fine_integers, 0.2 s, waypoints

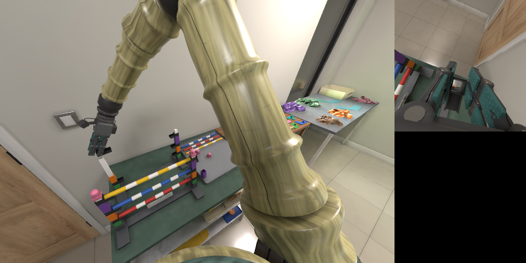R 730 125 341, -5 53 -85, 100 10 0, 26. Base. Camera 126 -44 744, 71 -42 -57, -51 -86 0
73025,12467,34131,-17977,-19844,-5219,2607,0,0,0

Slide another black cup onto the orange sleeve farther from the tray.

73299,13325,33607,-17914,-19818,-5337,1935,10,1,3
